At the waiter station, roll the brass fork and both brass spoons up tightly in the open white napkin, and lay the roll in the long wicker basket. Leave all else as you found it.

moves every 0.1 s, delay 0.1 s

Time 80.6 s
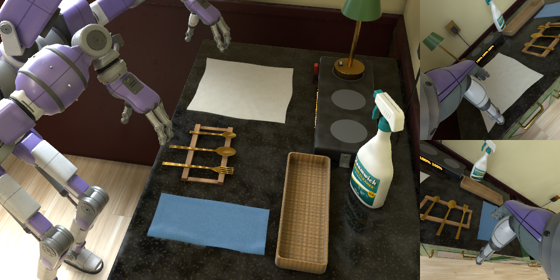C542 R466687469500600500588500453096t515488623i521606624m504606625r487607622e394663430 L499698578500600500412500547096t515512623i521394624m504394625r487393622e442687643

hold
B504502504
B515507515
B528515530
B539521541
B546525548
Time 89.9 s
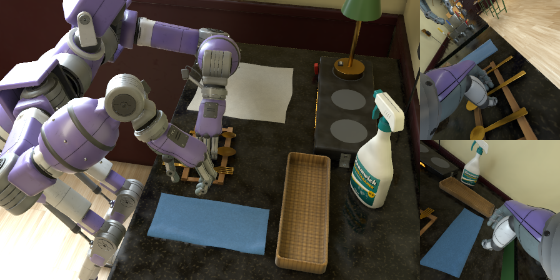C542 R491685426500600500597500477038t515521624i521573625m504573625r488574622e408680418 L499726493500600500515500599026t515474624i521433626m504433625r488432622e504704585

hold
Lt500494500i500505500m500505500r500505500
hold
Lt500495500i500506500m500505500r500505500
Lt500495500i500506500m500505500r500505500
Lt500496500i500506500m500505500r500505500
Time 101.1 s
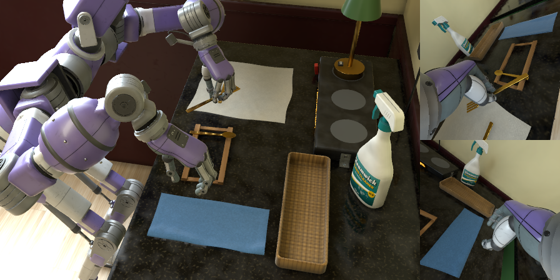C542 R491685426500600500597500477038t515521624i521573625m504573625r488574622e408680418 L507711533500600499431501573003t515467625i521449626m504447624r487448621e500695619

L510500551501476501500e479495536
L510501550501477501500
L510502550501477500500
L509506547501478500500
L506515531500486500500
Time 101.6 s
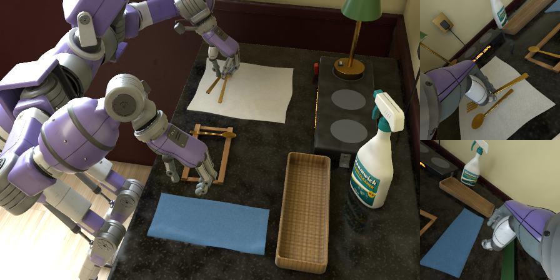C542 R491685426500600500597500477038t515521624i521573625m504573625r488574622e408680418 L512712561500600500406500535003t515467625i521449626m504447624r487448621e487692640

L503523513500494500500
L501523503
L500519500
L500513500
L500508500
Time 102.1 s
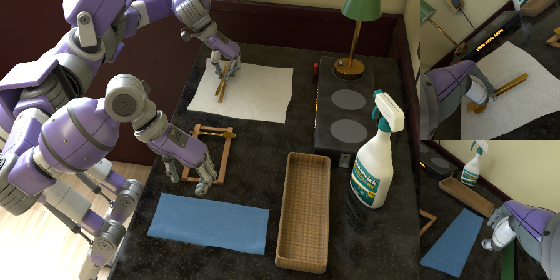C542 R491685426500600500597500477038t515521624i521573625m504573625r488574622e408680418 L514722569500600499402500522003t515467625i521449626m504447624r487448621e480696647

hold
L500501499
hold
L500500500
Lt502490497i500502499r500501500
Lt501497499i500501500
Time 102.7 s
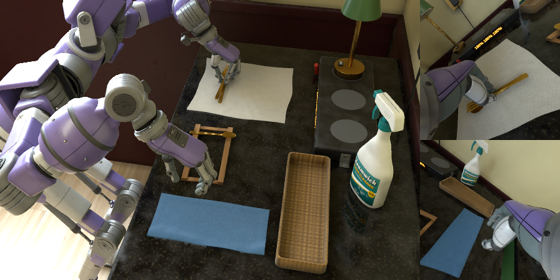C542 R491685426500600500597500477038t515521624i521573625m504573625r488574622e408680418 L514724569500600500402500522003t515467625i521449626m504447624r487448621e479697647

L500499500t500501500i500499500m500499500r500499500
Lt500501500i500499500m500498500r500498500
L500498500t500501500i500498500m500497500r500497500
L500497500t500501500i500496501m500497500r500497500
L500496500t500504500i500490501m500494501r500493500
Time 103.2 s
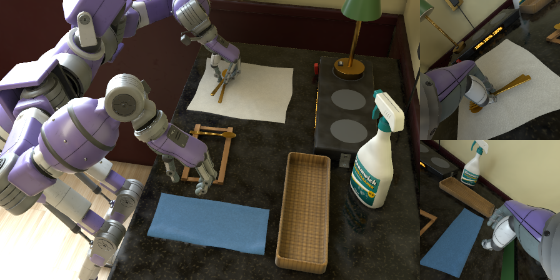C542 R491685426500600500597500477038t515521624i521573625m504573625r488574622e408680418 L514724569500600500402500522007t515470625i521450625m504446624r487446621e479697647

L500490500t501510499i500478499m500488501r500491500
L500483500t500514499i500477498m500485500r500487500
L500475498500501500500t500510499i500484499m500487500r500490500
L499471495500503500500t500503500r500489500e509487492
L497477484501511500500t500498501i500499501
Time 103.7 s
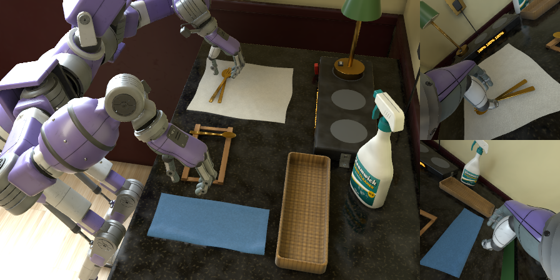C542 R491685426500600500597500477038t515521624i521573625m504573625r488574622e408680418 L514716569500600499403500522040t515483624i521426625m504429625r487432621e481694646

L495486473501520500500t500498500r500496500
L494494467500523500500
L493498466499524500500
L493500467500523500500
L493500466500524500500
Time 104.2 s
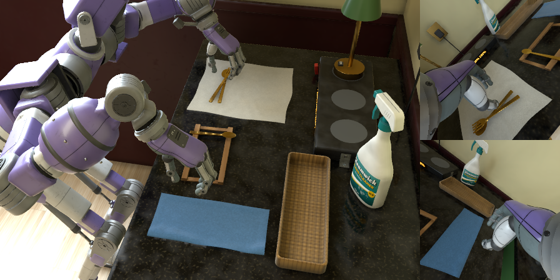C542 R491685426500600500597500477038t515521624i521573625m504573625r488574622e408680418 L511709555500600500416500554040t515481624i521425626m504426625r487425621e489692637

L494500466500523500500
L494501466499523500500
L493501467499523500500e512502477
L493501467500524500500
L494500467500524500500
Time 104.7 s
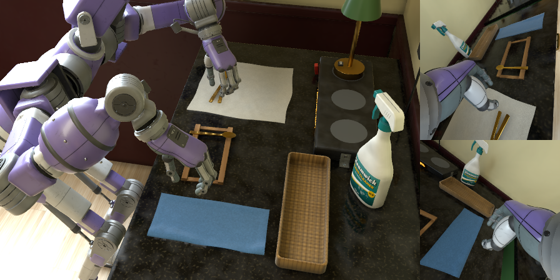C542 R491685426500600500597500477038t515521624i521573625m504573625r488574622e408680418 L508709536500600500448500585040t515481624i521425626m504426625r487425621e497695624

L494500467499523500500
L493500466499523500500
L493501467500523500500
L493504467500523500500
L494508470500522500500
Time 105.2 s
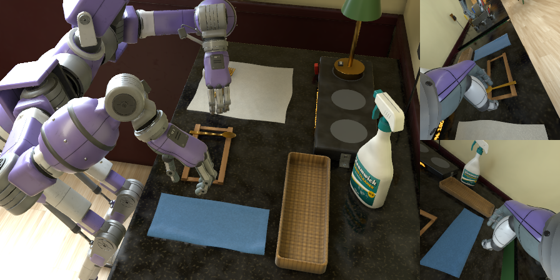C542 R491685426500600500597500477038t515521624i521573625m504573625r488574622e408680418 L504709518500600501491499600040t515481624i521425626m504426625r487425621e503696607

L496515480500515500500
L498519491499506500500
L500513498
hold
hold
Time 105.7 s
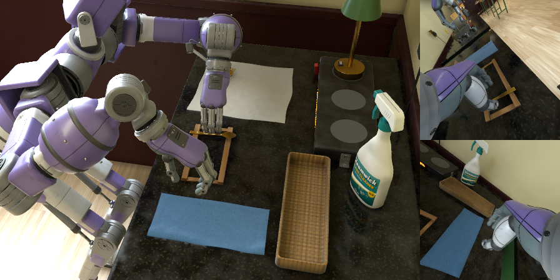C542 R491685426500600500597500477038t515521624i521573625m504573625r488574622e408680418 L502716509500600500513500599040t515481624i521425626m504426625r487425621e504701598

hold
L501509502500502500500t500496500i500506499m500504500r500505500
L502518503500503500500
L502520502500502500500t500496500i500505500m500504500r500505500
L501517501t500497500i500503500m500504500r500505500e498506505
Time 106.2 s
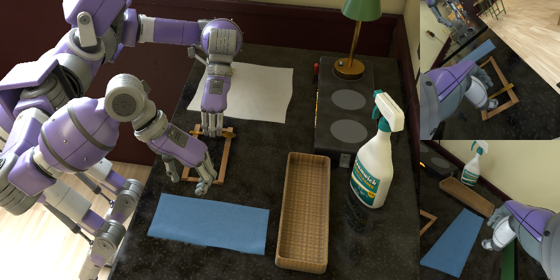C542 R491685426500600500597500477038t515521624i521573625m504573625r488574622e408680418 L503721509500600500516500599033t515478624i521431625m504430625r487429621e504704599

L500512501t500497500i500504500m500504500r500505500
L500506501t500497500i500504500m500504500r500505500
L500502500t500497500i500504500m500504500r500505500
Lt500497500i500504500m500504500r500505500
Lt500496500i500504500m500504500r500505500
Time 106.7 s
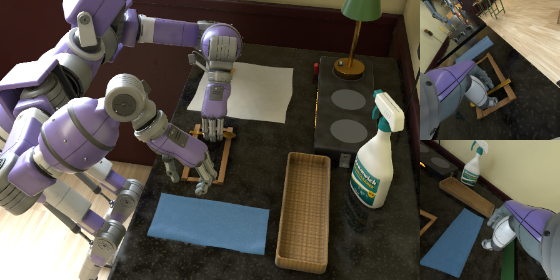C542 R491685426500600500597500477038t515521624i521573625m504573625r488574622e408680418 L503726510500600500516500599023t515474624i521436625m504436625r487437622e503706601

Lt500496500i500504500m500505500r500505500
Lt500496500i500504500m500505500r500505500
Lt500496500i500504500m500505500r500505500
Lt500496500i500505500m500505500r500505500
Lt500496500i500505500m500505500r500505500
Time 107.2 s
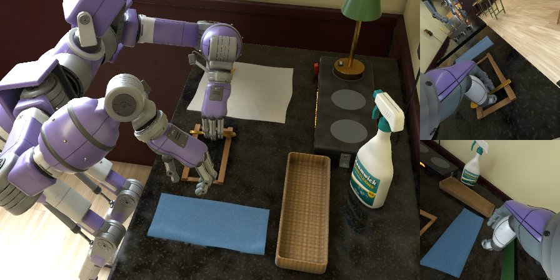C542 R491685426500600500597500477038t515521624i521573625m504573625r488574622e408680418 L503726510500600500516500599010t515468624i521442625m504443625r487445622e503706600

Lt500496500i500505500m500505500
Lt499500500i500503500m500502500
Lt500495499i500502499r500502500
Lt501490497i500504498m501501499r500502500
L500499500t501487496i500505497
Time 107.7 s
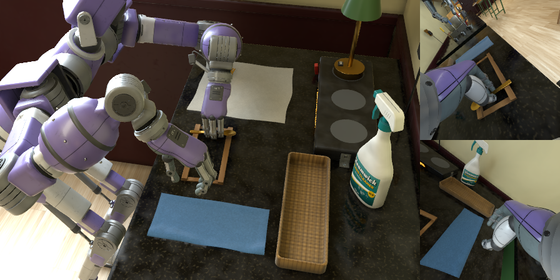C542 R491685426500600500597500477038t515521624i521573625m504573625r488574622e408680418 L503725509500600500516500599005t515466625i521446626m504447626r487449622e503706600

L500493500t501489496m500502498r501503499
L500484500t500488496i499508497m500504498
L500475501t500489497
L501470504500497500500
L503477516500489500500m500503499
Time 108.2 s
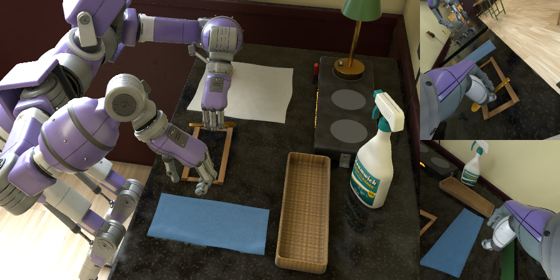C542 R491685426500600500597500477038t515521624i521573625m504573625r488574622e408680418 L503717510500600500516500599003t516465624i520445625m504448625r488451622e504702599

L506485528500481500500
L507493534500477500500
L507497535500476500500
L506500534501477500500
L506501533501477500500
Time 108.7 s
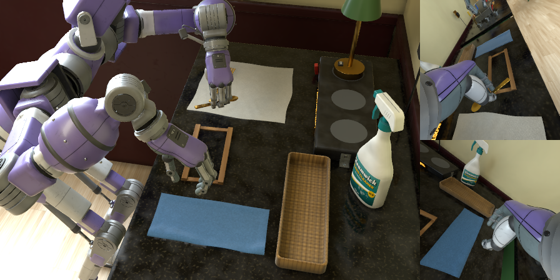C542 R491685426500600500597500477038t515521624i521573625m504573625r488574622e408680418 L506711526500600500478500597003t516465624i520445625m504448625r488451622e501698614

L507500533500477500500e486492533
L507500534500477500500e485492531
L506500533500477500500
L506500533501477501500
L507499534501477501500
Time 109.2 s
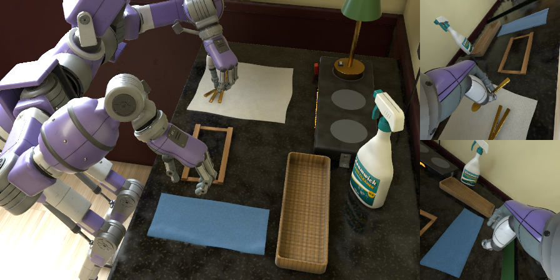C542 R491685426500600500597500477038t515521624i521573625m504573625r488574622e408680418 L510712544500600500438500578003t516465624i520445625m504448625r488451622e494695630

L507500533500477500500
L507500533500477500500
L506500533501477500500
L506503533501477500500
L506507531500479500500
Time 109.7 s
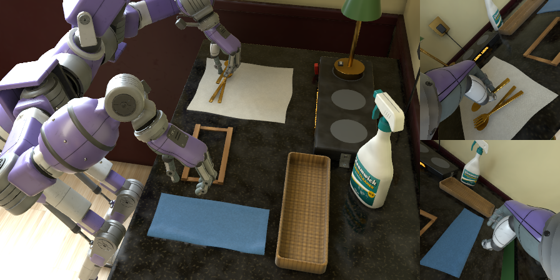C542 R491685426500600500597500477038t515521624i521573625m504573625r488574622e408680418 L513712563500600500410500543003t516465624i520445625m504448625r488451622e485693642

L504516522500485500500
L502523510501493500500
L501522502
L500518500
L500513500
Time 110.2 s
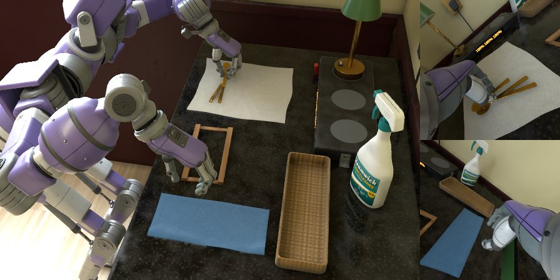C542 R491685426500600500597500477038t515521624i521573625m504573625r488574622e408680418 L515721571500600500403500526003t516465624i520445625m504448625r488451622e479695648

L500509500
L500505500
hold
hold
R507503513 Lt500491497i500506498m500502499
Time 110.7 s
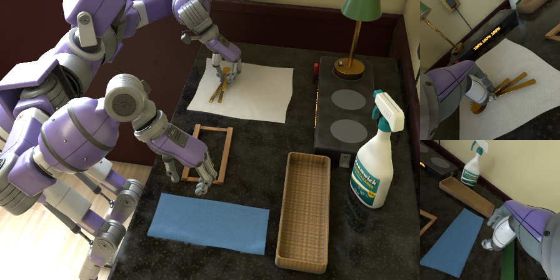C542 R491685426500600500597500477038t515521624i521573625m504573625r488574622e408680418 L515724571500600500404500526003t516465624i520445625m504448625r488451622e478697649

R514507528 L500499500t500497499i500502499m500501499r500501500
R521510540 Lt500501500i500499500m500499500r500499500
R525511547 L500498500t500501500i500499500m500498500r500498500
R526512551 Lt500502500i500498500m500498500r500497500
R526513551500501500500e537492511 L500496500t500502500i500498500m500497500r500497500
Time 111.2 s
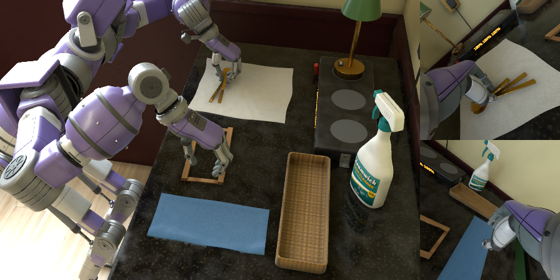C542 R501689445500600500597500477038t515521624i521573625m504573625r488574622e417679420 L515724571500600501404500526007t516466624i520444626m504446625r488449622e478697649

R526513551e537492513 L500490500t500505500i500494500m500493500r500493500e502492498
R526512551e540493516 L501483500t500510500i500489500m500487500r500484500e504491497
R526512551 L504478502t499513500i500486500m500486500r500480500
R526512550 L511479504t499508500m500488500
R526512550 L526486509
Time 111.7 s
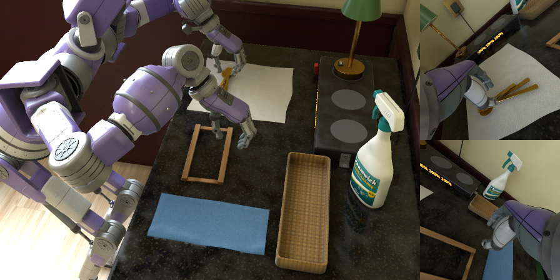C542 R516696473500600500597500476038t515521624i521573625m504573625r488574622e439675428 L516716571500600500404500526032t515478625i520430626m504431625r488430622e479694648

R526512551 L540495515
R526512551500501500500 L547501518499499500500
R526513551 L548503518
R526513551 L548503518
R525512550 L547503518
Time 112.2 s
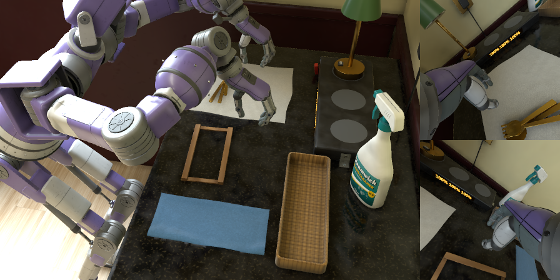C542 R530703501499600500597501475038t515521624i521573625m504573625r488574622e462674446 L539714579499600500403499526038t515480624i520427626m504427625r488426622e480694647

R525511550 L547505517e509500491
R526513550 L545507517
R524520546 L530512511
R520526540 L514517505
R512527523 L505511502
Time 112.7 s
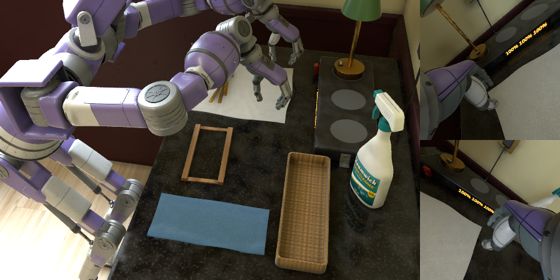C542 R544712528499600500597501475038t515521624i521573625m504573625r488574622e476675471 L560719587499600500403499526038t515480624i520427626m504426625r488426622e485696642

R504524507
R500515499
L499500499
R500501499
L500500500
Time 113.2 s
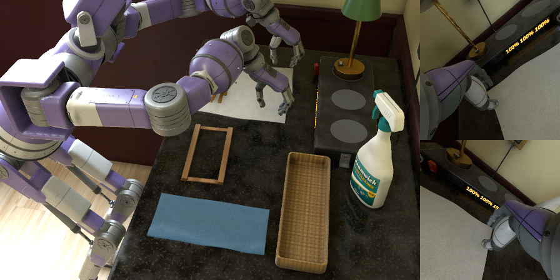C542 R546720532500600500597500475038t515521624i521573625m504573625r488574622e478680476 L560720587500600500403500526038t515480624i520427626m504426625r488426622e485697642

R500500500500501500500
hold
R500504500500499500500 L499504500500499499500
R501511499500498500500 L497511501500497499500
R502515498500498500500 L497514501501496500500
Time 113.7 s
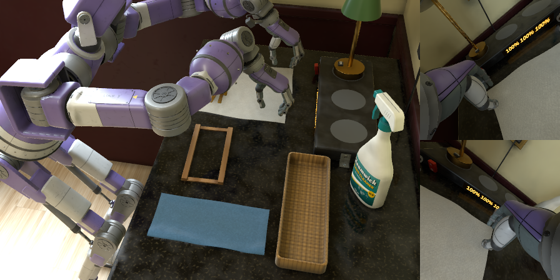C542 R546722532500600500597500476038t515521624i521573625m504573625r488574622e479681476 L560722587500600500403501524038t515480624i520427626m504426625r488426622e485697642

R501512499 L498512500
R500508500 L499508500500500500500
R500505500 L500505500
R500503500 L500503500
L500502500i501499500
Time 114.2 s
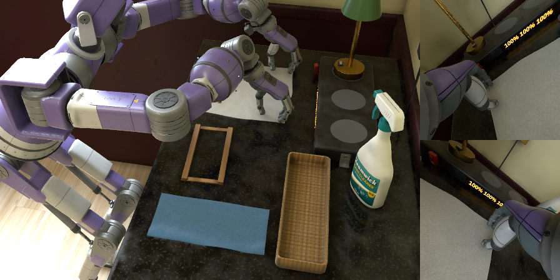C542 R546727532500600500597500477038t515521624i521573625m504573625r488574622e479684475 L559726588501600500402501522038t515480624i520427625m504426625r488426622e483699643

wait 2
R500501500
R500502500 L500503500
R500503500
Rt501499501 Lt501500500
Rm500501501
Ri500500501
Li500499500
Rt500505500i500495500m500495500r500495500 Lt500495500i500505500m500505500r500505500
Rt500506500i500494500 L500504500
Ri500493500m500495500r500495500 Li500505500m500505500r500506500
